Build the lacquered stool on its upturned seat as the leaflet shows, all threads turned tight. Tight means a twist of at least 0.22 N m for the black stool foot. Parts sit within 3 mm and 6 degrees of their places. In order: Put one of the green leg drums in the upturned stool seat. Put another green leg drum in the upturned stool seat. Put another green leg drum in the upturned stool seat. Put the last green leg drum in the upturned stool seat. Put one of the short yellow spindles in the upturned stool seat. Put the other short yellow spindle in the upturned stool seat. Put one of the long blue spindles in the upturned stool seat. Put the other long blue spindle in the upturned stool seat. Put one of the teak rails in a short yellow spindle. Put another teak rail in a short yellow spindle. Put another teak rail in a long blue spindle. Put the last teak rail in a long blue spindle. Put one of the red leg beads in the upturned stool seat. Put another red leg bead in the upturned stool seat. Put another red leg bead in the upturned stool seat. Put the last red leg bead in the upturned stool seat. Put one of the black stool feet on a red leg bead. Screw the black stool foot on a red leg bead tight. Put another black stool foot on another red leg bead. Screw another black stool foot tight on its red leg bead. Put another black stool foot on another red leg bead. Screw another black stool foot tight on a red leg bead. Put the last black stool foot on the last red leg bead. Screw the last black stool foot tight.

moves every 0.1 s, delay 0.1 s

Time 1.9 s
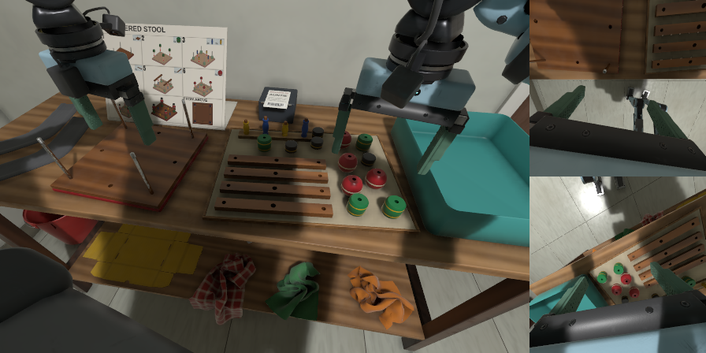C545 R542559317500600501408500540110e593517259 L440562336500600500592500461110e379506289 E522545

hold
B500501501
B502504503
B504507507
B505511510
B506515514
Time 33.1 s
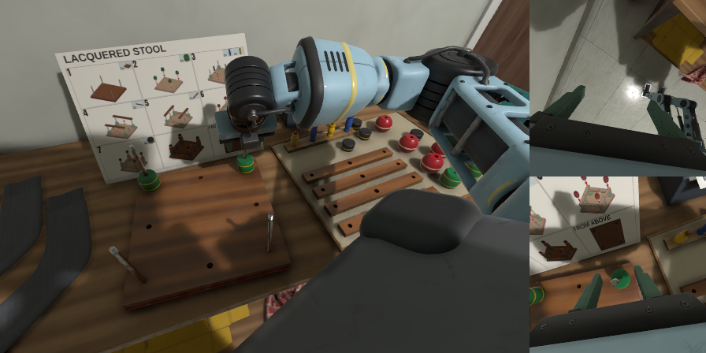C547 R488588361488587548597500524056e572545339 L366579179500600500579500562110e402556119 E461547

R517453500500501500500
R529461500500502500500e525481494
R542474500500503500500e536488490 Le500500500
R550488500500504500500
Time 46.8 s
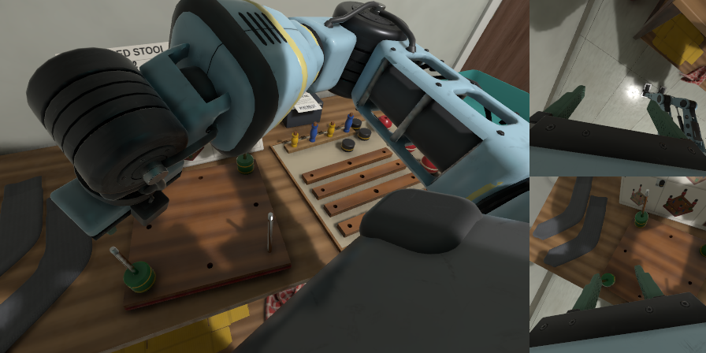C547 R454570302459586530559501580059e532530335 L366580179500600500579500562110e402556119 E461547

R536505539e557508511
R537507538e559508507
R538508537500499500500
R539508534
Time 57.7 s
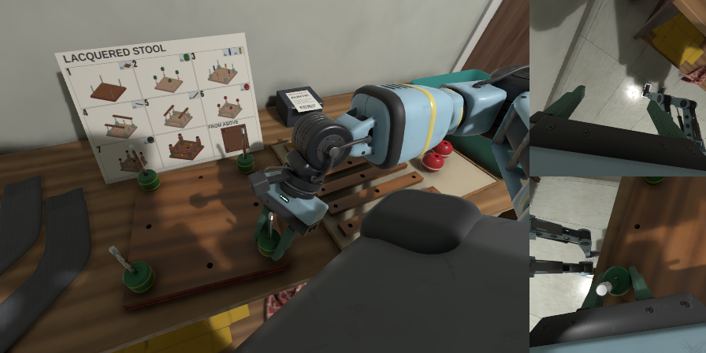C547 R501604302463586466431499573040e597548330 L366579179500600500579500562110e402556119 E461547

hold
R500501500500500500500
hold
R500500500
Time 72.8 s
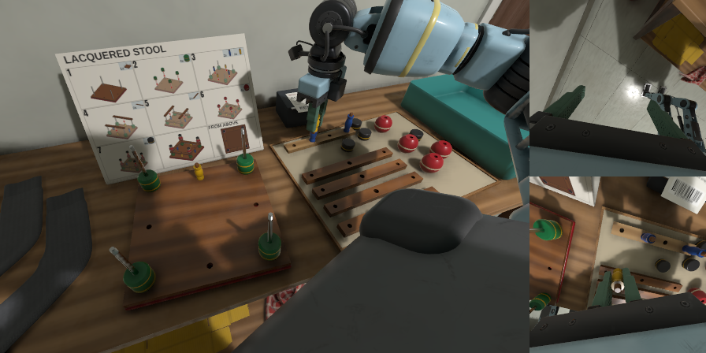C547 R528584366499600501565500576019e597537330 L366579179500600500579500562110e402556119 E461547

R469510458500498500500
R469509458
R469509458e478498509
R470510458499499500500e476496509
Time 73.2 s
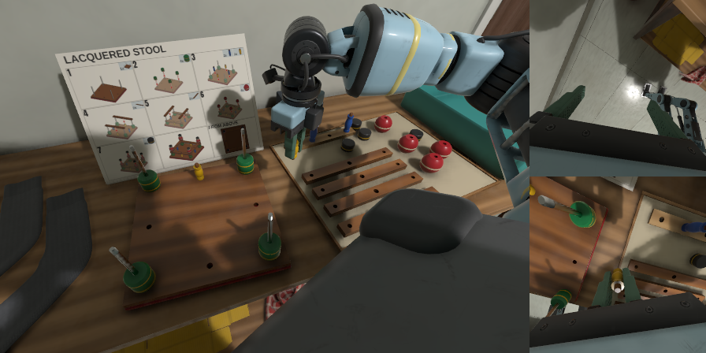C547 R515588348500600501563499577019e591538333 L366580179500600500579500562110e402556119 E461547

R470509458499498501500
R470509459
R470510458500499500500
R469509458500499500500
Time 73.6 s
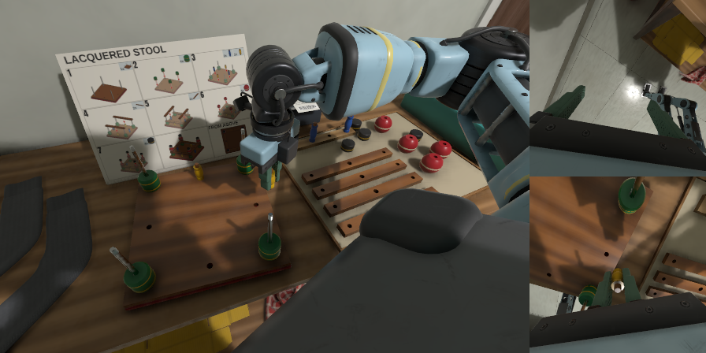C547 R502593330499600500562500578019e579538338 L366580179500600500579500562110e402556119 E461547

R469509459500498500500e458501506
R470509459e455500503
R471509460e456502501
R475508465e459503498
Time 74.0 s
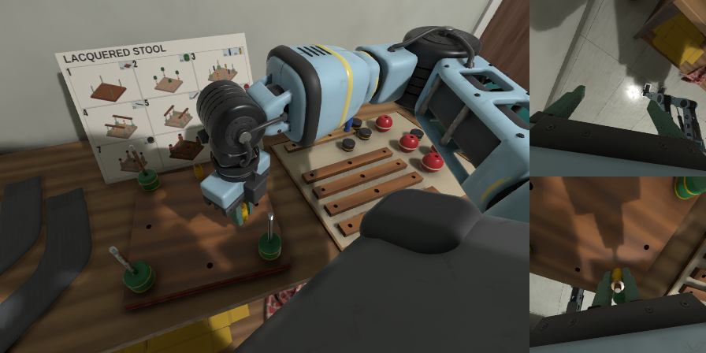C547 R486597310500600501560500580019e555539340 L366579179500600500579500562110e402556119 E461547

R479507471499499500500e467504497
R484505478e475503497
R489504485
R495502493
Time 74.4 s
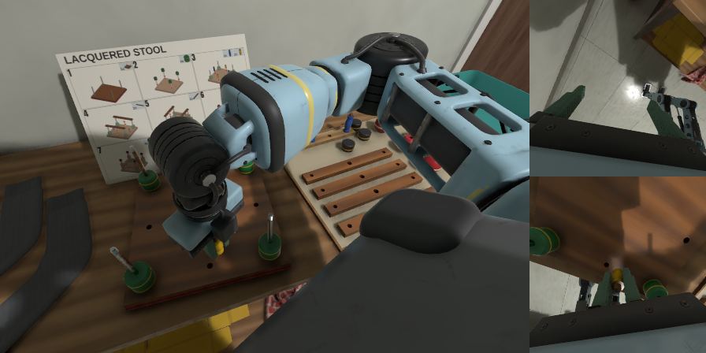C547 R478600299500600500560500580019e545540339 L366579179500600500579500562110e402556119 E461547

hold
R500500500
hold
hold
R495505498
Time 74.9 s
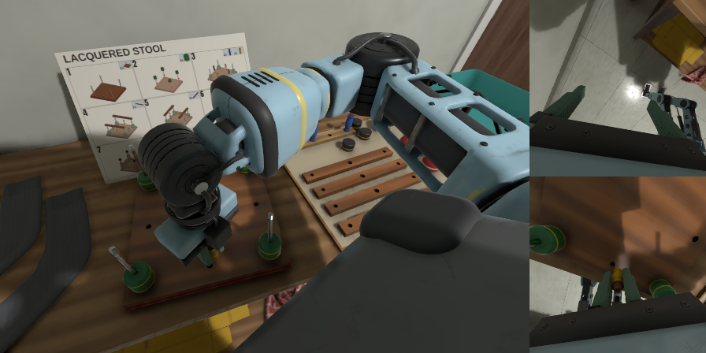C547 R477600297500600500560500580019e542540339 L366579179500600500579500562110e402556119 E461547

R490510497501500501500
R492512498
R497511499
R500511500
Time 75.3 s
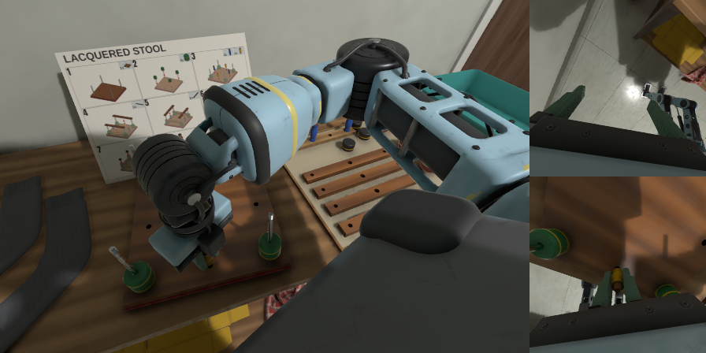C547 R474603296499600501560500580019e539542338 L366579179500600500579500562110e402556119 E461547

R501510500
R500506500
R500502500
hold
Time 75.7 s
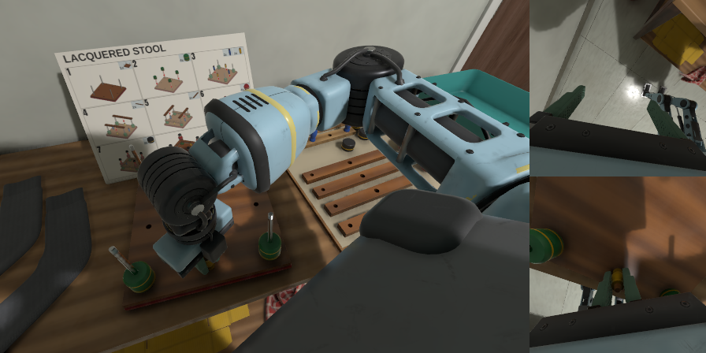C547 R474607296499600501560500580019e539544338 L366579179500600500579500562110e402556119 E461547

hold
R500501500500500500515
hold
hold
hold
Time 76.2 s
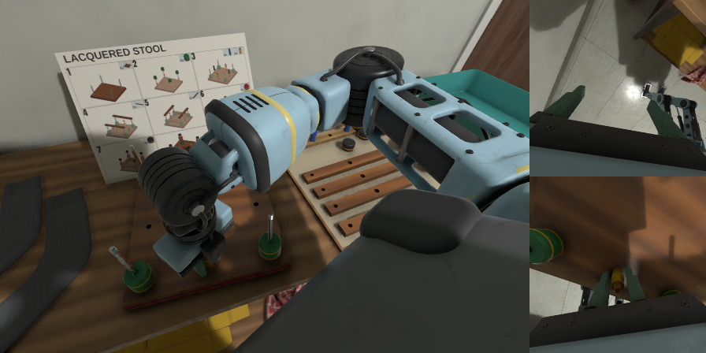C547 R474607296499600501560500580033e539544338 L366579179500600500579500562110e402556119 E461547

hold
hold
R500488500
R501475501
R503464506
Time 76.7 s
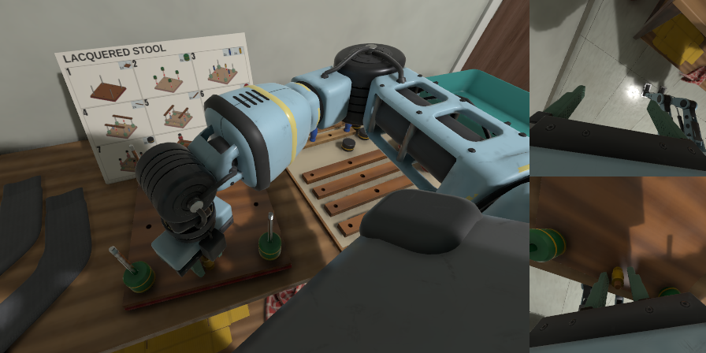C547 R474602296499600501560500580034e540542338 L366579179500600500579500562110e402556119 E461547

R507458512500500500503
R514460522e525478503
R521468531e534482503
R525478538499501499500e540491503
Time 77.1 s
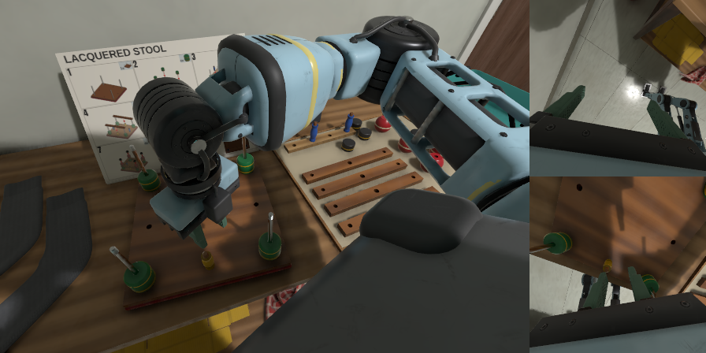C547 R480586305498600501560500580037e550534340 L366580179500600500579500562110e402556119 E461547

R527487542499502499500e544497502
R528494544
R528499544501501500500
R528502544
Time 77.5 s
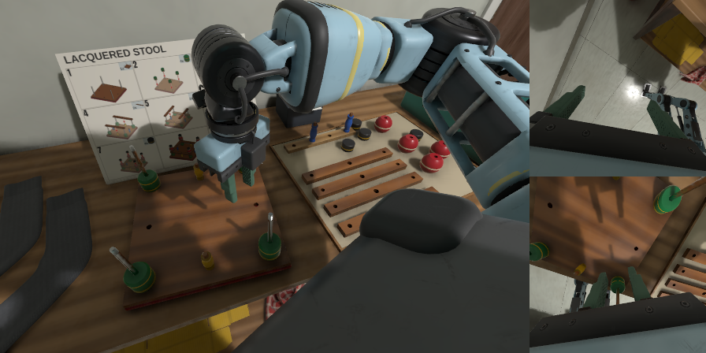C547 R492583324499600500561501579037e569534339 L366580179500600500579500562110e402556119 E461547

R528503544500501500500
R528504544500502499500
R528504543
R528503543501501500500e525501493
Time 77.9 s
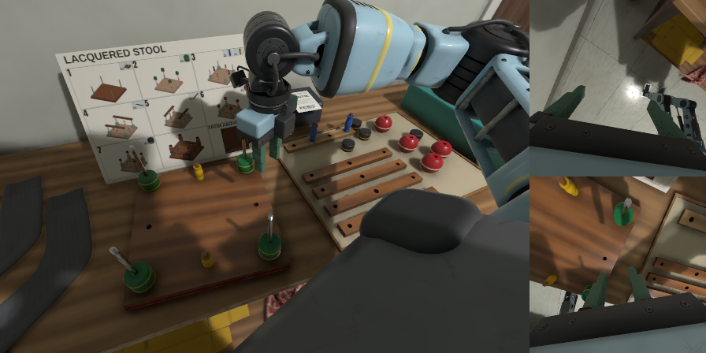C547 R503584340499600500563500578037e579536337 L366580179500600500579500562110e402556119 E461547

R529503544500501500500e521500493
R528503544500502500500
R528504544
R528504544501501500500
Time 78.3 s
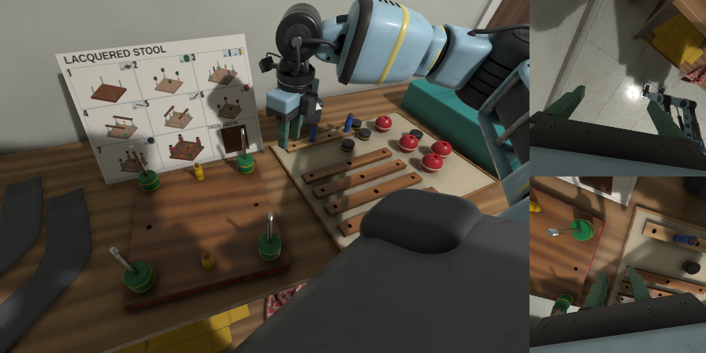C547 R518586362499600500564501577037e590538334 L366580179500600500579500562110e402556119 E461547

R528503543501501500500
R528504542
R527507542500501500500
R523510536
